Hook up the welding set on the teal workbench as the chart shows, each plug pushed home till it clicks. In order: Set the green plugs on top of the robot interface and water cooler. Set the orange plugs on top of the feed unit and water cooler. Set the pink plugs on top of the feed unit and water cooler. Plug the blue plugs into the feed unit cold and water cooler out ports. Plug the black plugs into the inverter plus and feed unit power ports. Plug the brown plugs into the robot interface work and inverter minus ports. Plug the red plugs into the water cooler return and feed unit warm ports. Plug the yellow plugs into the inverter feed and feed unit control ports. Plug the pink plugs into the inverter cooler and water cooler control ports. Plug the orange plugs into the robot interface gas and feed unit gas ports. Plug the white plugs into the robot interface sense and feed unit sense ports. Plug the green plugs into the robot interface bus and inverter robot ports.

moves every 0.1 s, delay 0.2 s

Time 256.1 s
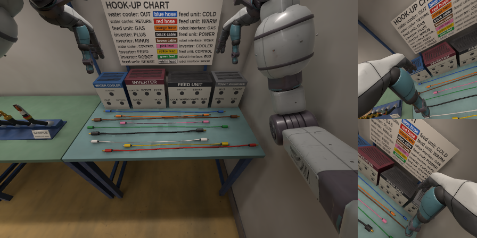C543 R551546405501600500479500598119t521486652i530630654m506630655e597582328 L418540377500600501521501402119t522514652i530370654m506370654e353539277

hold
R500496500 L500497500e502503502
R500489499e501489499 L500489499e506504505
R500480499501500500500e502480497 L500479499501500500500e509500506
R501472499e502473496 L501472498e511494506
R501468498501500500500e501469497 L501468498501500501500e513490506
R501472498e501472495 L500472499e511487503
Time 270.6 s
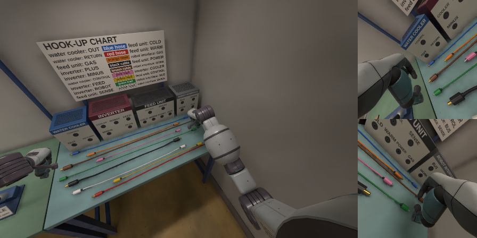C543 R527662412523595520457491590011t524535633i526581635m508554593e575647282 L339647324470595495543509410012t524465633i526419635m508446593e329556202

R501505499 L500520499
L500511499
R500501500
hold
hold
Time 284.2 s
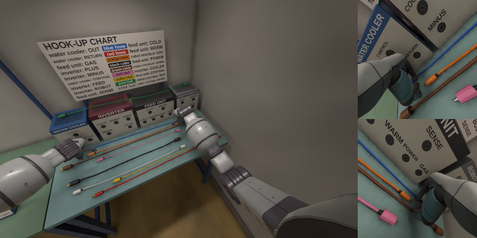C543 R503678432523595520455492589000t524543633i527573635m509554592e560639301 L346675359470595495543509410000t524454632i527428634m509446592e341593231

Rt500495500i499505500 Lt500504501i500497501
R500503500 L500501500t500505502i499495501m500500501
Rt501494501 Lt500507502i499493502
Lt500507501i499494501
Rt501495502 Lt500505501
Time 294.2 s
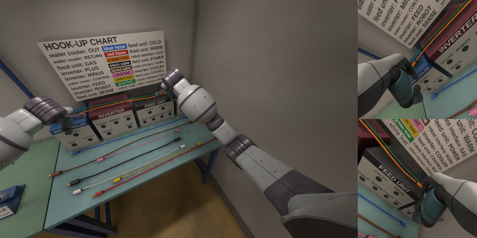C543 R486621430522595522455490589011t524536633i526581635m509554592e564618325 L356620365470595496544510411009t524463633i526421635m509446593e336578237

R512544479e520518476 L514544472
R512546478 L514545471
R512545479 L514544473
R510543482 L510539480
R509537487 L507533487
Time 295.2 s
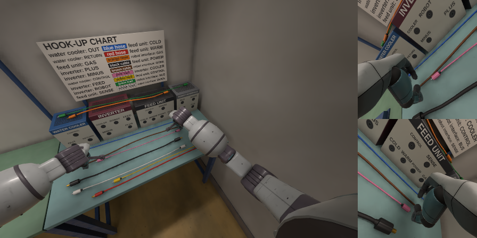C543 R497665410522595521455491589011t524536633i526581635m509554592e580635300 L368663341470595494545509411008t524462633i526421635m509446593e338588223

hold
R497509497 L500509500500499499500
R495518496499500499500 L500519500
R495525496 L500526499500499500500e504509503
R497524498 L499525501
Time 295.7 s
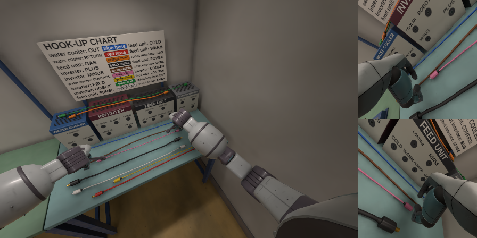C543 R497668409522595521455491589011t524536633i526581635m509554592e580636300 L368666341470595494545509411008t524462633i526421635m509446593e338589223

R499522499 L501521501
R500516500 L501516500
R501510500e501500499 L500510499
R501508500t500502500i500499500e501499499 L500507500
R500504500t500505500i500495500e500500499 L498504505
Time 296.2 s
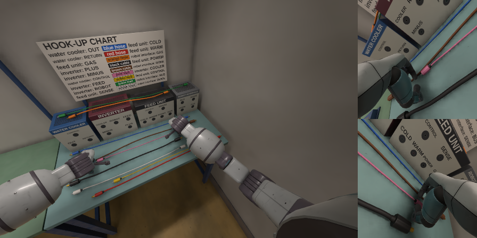C543 R495680408523595520455493589011t524536633i526581635m509554592e578638297 L368678341470595494546509412008t524462633i526421635m509446593e340594224

R499502499e500501500 L496502510
R500502499i500495500e500501500 L497501512
R501501501i500495500 L500500512
Rt500498500i500501500 L507500511
Rt501504497i501494497m500500499 L513501510i499499500
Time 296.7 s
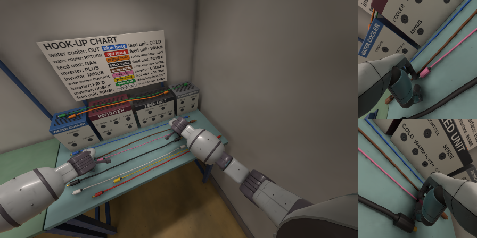C543 R496681408523595520455493589004t524540633i526576635m509554592e578639297 L367679345470595494546509412008t524462633i526422635m509446593e342596227

Rt502513494i503487493m500500496 L516501509
R500501500t503519491i504482490 L515500508
Ri503484491m500500496 L515500508
Rt503518492i500482490m500500496 L513501507
Rm500500496 L511501506
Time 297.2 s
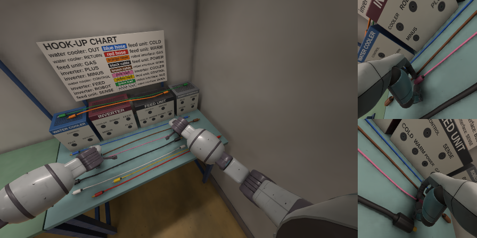C543 R496682408523595520455492589000t524543631i533572634m509554589e578639296 L374679350470595494546509412009t524462633i526421635m509446593e345600232

Rm500500496 L508500505
Rm500500496 L505500503
Li500501500
Rm500500497
Lt500498500i500502500
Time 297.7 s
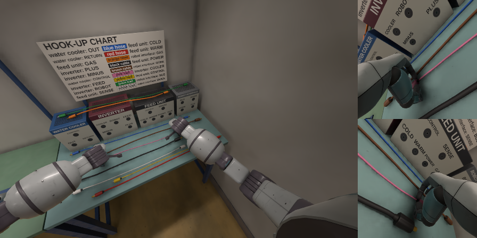C543 R495682408523595520455492589000t523543631i529573635m509554582e578639296 L379680352470595494546509412009t524462633i526421635m509446593e348603235

Rt505518492m500501498 Lt500495500i500505500
L500501501i501505500
Lt500497500i501505500
L500501500500500500500t500502500i500501499
Lt501494497i501509496m500500498
Lt502485492i503516491m500501496
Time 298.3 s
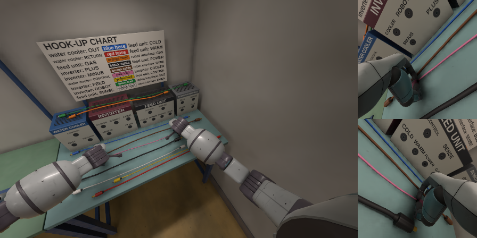C543 R495682408523595520455492589001t524543632i529573635m509555579e578639296 L379679352470595494546509412003t524458633i526424636m509446593e348604235

Lt503480490i504520489
Lt503480490m500500496
Lm500500496
L501502500i504520489m500500496
Lt503480489m500500496
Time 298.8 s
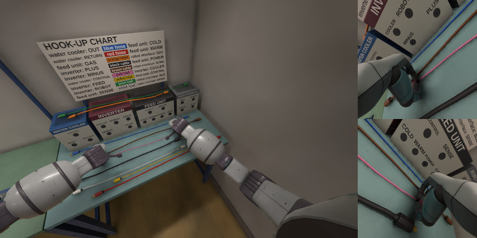C543 R496682408523595520455492589001t524543632i529573635m509555579e578639296 L378679352470595494546509412001t524457633i527426635m509446588e348603235

hold
L500502500m500500496
hold
hold
R500494501 L500497500i504521488m500499498e497495502
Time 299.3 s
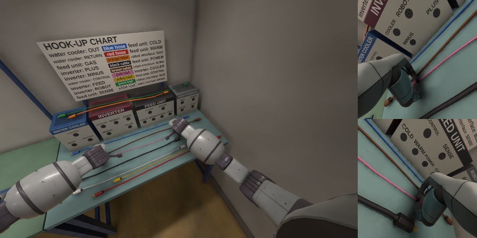C543 R495682408523595520455492589001t524543632i529573635m509555579e578639296 L379679352470595494546509412001t524457633i527427636m509446582e348604235

R499486500 L500490500
R498474500 L499480501
R497466499 L498471500
R494455501500501500500t506518492i502481489m500501499 L494460501
R490449503e492487520 L490452503
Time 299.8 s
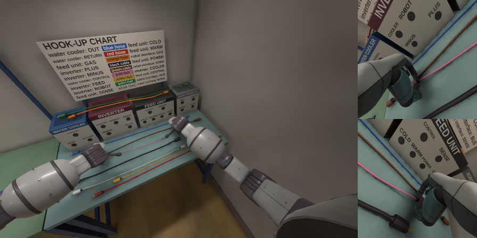C543 R495677407523595520455492589001t524543632i529573635m509555579e579638297 L379676352470595494546509412000t524457633i529427636m509445579e346601235

R485448506e488485524 L486448505
R482450507 L482449506
R480452508t503518491i504484491 L480450507499501500500e487474500
R478449510t502516492i503485492 L477449509e488473500
R476450510t502517491i501483490 L475450509e490476500
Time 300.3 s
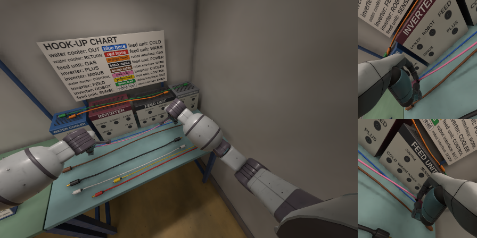C543 R489650410523595520455492589002t527542633i527572635m509556578e573632308 L373650354470595494546509412000t524457633i529427636m509445579e340591235

R473452510i497482489 L474452509e492478500
R471455511t504517491i503483490 L472455510
R469455513i503484491 L469456513
R464464516t502513494i502487493m500500499e471468529 L465464517500501499500
R461472522t502509496i502491496m500500498e474462531 L462471522
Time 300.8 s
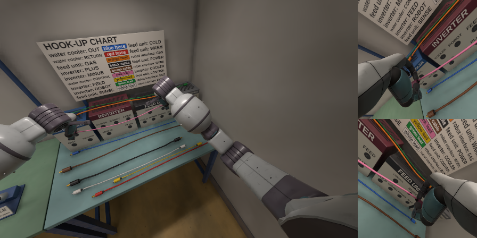C543 R475623416523595520455492589002t526542633i527573635m509556578e558621323 L359623359470595495545509411000t524457633i529427636m509445579e335578235

R461484531m500500499e468466524 L461485529
R462499536t502511494i502489494m500500501e463475515 L464499535
R470517531t501513494i502487493 L470515531
R481528522t502515492i503485492 L479526521501500501500
R493534510t502517491i504484491 L490530509
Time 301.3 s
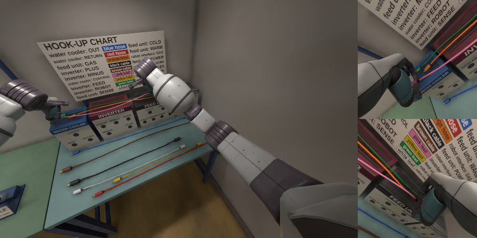C543 R455611430524595519456493589002t527542633i527573635m509556577e540603336 L339611373471596494545508411000t524457633i529427636m509445579e336574242

R501532501t502519490i504482489 L497527501
R503526497i499481488 L501521499
R503519498t504520490i498480487 L501517499
R501510500i503480488 L501510500e500499498
Rt504517492i503483491 L500505500e499498499
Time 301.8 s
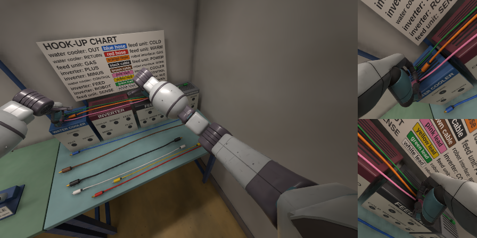C543 R451626435524595519456493589001t525542632i530572635m509556578e536606333 L333623378471595494545508411000t523457633i529427636m509445579e338580244

Rt500513494i502486493m500500498
Rt500510496i501490495m500500499
hold
R501501501t501511495i502489494m500500501
Lt503485493i501516491m500499500
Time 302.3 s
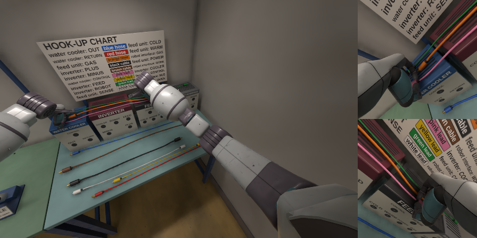C543 R451629435523595520455492589002t525542633i527572635m509556577e536608332 L334627378470595495545509411000t523457632i529427636m509445579e338580244

Rt500507497i501493497m500499504 Lt501495498i500506497
Rt500500499i500502499m500499507 L500500500t500501500i501500500m500501500
Rt500494501i499508500m500499512 Li501499500m500501500
Rt500494501i499508500m500501509 Lt500501500i500499500
Rt499494500i499507500m500500507 Li500499500
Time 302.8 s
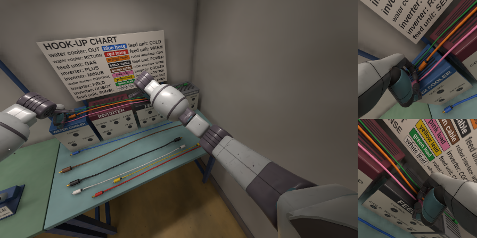C543 R451629435523595520455492589002t524541633i527573635m509555581e537608332 L334626378470595495545509411002t523458633i529426636m509445579e338580244

Ri500502500 Lt500503500i500497500
Rt500498500 Lt501507500i499492499m500500504
Lt501507500i498493499m500500507
Rt501500501 Lt500503500i497497499m500499509
Lm500500508
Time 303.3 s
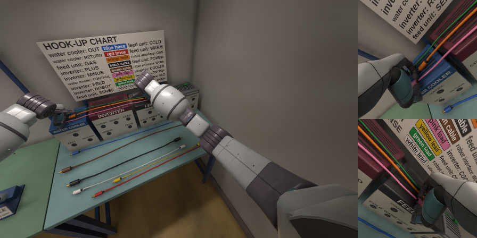C543 R451629435523595520455492589013t524535633i526582635m509555592e537608332 L334627378470595495545509411008t523462633i529422636m509446580e338580243

R499500500t500501500 Lt500499501i499501500m500500506
Rt500501500
L500499500m500500502
R500499500
R500498500 L500498500
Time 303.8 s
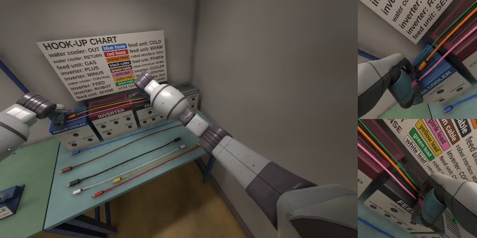C543 R451629435523595520455492589012t524535633i526581635m509555592e536608332 L334626378470595495545509411012t524465633i526419635m509446592e338580243

R500497500 L500497500
R500495500 L500495500
R500492499 L500494500
R500488499 L500491500
R501485499 L501489500
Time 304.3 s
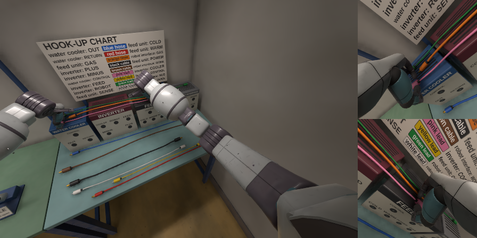C543 R451628435523595520455492589012t524535633i526581635m509555592e536607333 L334625378470595495545509411012t524465634i526419635m509446593e338579243

R501481499 L501486499
R503481497 L502485496
R509486493499500499500e509496503 L505489489499500500500
R516494489t500498500i500502500 L509495483t500502500i499498500
R520498487498500499500t500494500i499505500 L511498481498500499500t500506500i499495500
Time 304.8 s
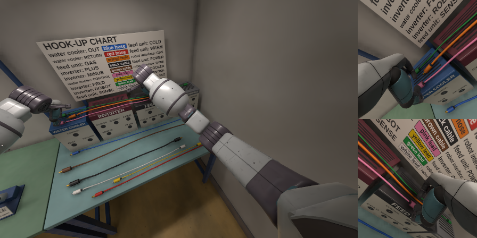C543 R451619434523595520455492589012t524535633i526581635m509555592e536605334 L334618377470595495545509411012t524465634i526419635m509446593e337577243

R520499487498500499500t500498500i500502500 L511499482t500502500i499498500
R520498490498500499500t500496500i499503500 L509498483498500499500t501503500i500497500
R520500490497500499500t500498500 L509500483497500498500t500501500
R521501491497500498500t500495500i499505500 L509500483497500498500t500505500i499495500
R520501491497500498500t500499500i500501500 L509501485497500498500t500501500i500499500
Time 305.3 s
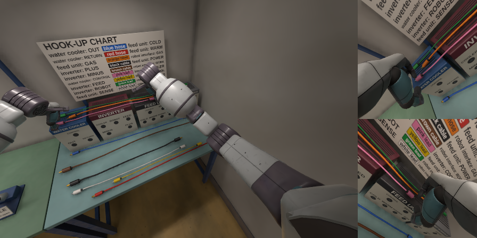C543 R461617428524595518455495589017t524532633i526585635m509555592e546608333 L339617368471595493544507411017t524468634i525415635m509446593e335575237

R520505493496500498500t500496500i500503500 L509505487497500499500t500504500i500497500
R519510494t500498500i500501500 L507510488497500499500t500502500i500499500e498497496
R518514496497501499500t500495501i499505501 L506515489497500498500t500505500i499496500e499499496
R516517497497501499500t497493507i498507506 L505516491497499498500t499507506i498493506e500501496
R514516498498500499500t495491513i497509512 L505516492t497509511i498492510
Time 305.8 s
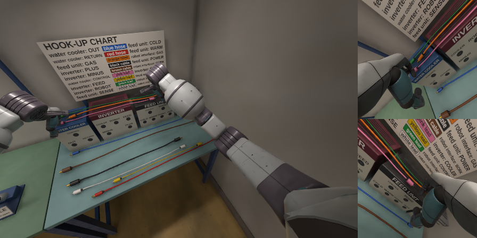C543 R471618423527595513455500589024t524527633i525589635m509555592e554611331 L344618360473596489544502410024t524472634i525411636m509446593e333573233

R515519498498500499500t498490515i498510515 L505518493498500499500t497510515i497490515
R515519498498500499500t500490512i499506511 L505519493t499508512i499491512
R514518499t503490507i500509506 L505518494498500499500t502510508
R514518500499500499500t503490503i500510502 L504518494t502510503i500491502
R515518500498500499500t501491500i500511500 L504518495498500499500t502510501i500489501
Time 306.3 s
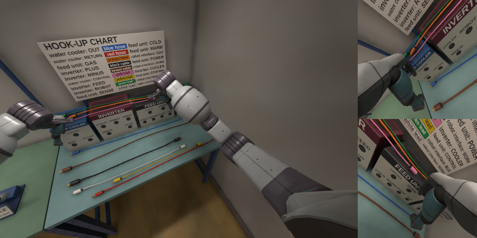C543 R480628422528595509455505589044t520514649i522603651m509555592e560615328 L347628355476596485545497411043t521485648i521398650m509446593e333574230

R515517502497500499500t500489500i500511500 L503517496498500499500t500511500i499488500
R516516504497500499500t498488499i500510500 L503516497498500499500t498512500i500489500
R517515505498500498500t498489499i500509499e512500499 L503515497497500499500t498511499i500491499
R518515506498500498500t499491498i500508498 L503515497497500498500t499510498i501492498
R518514507497500499500t500495499 L502515498497500498500t500506499
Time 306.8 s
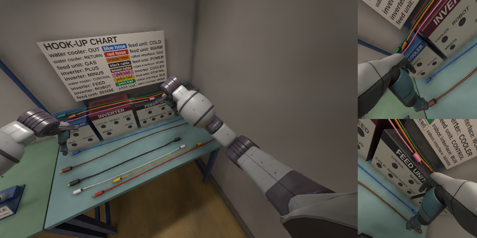C543 R489638422530595505455509589073t522495653i521622654m509555592e566617325 L349638352477596481545493411071t523504653i521379655m509446593e334577230

R518513507497500499500 L502514498498500499500
R517515506498500499500 L503515498498500499500
R517516505498500499500 L502515499498500499500
R516516504498500499500 L501515501498500499500
R515517503 L501515501e502503504
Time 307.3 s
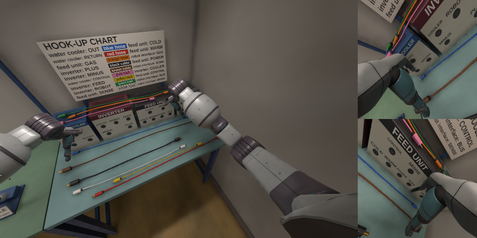C543 R499646425533594501455514588085t521486652i521630653m509555592e571617324 L351646351480595476545487411085t522514652i522371653m509446593e336580231

R514519501499500500500 L500516502499500500500
R513519500 L499515504
R511516500 L499514505
R509515499 L499512505
R506511499 L498509504
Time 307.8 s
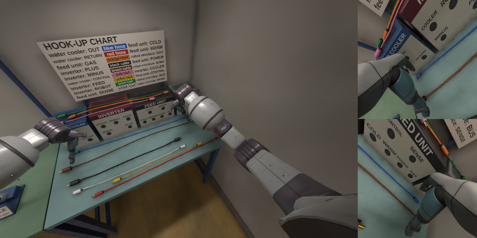C543 R507655426534594499456517588085t521486652i521630653m509555592e575619321 L351654352481594474545484412085t522514652i522371653m509446593e337583233

R504508499 L499506502
R502504499 L499503501
hold
hold
hold
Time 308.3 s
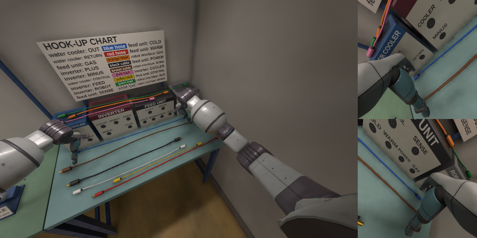C543 R510661425534594499456517588085t521486652i521630653m509555592e577620319 L350659353481594474545485412085t522514652i522371653m509446593e338586235

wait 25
R500501500 L500501500
R499505503 L499506503500501499500
R498511506500501500500 L498512506
R498518506 L497518506
R497521505 L497521505
R498521504 L498521503
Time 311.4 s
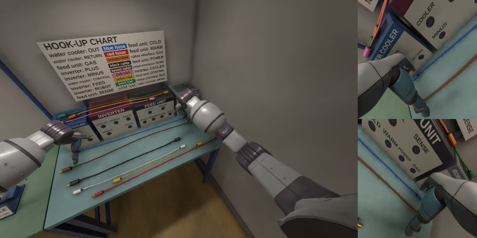C543 R510662426534594499456517588085t521486652i521630653m509555592e576621319 L350660354481595474544484412085t522514652i522371653m509446593e339587236

R499517503 L500518502
R500514501 L500514501
R500511499 L500510500
R500506499 L500506500
R500503500 L500504500
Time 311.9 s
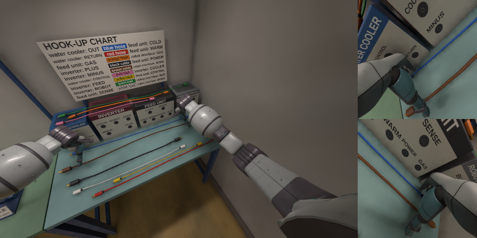C543 R509672428534594498457517588085t521486652i521630653m509555592e573622318 L349671356481595474544484412085t522514652i522371653m509446593e342592237

R500501500 L501502499
R501501498 L502501497
R502500495 L504500492
R504500493t500504501i500496501 L505500488t500496501i500505502
R505500491t500502501i500497501 L507500484t500498501i500504502e495493491
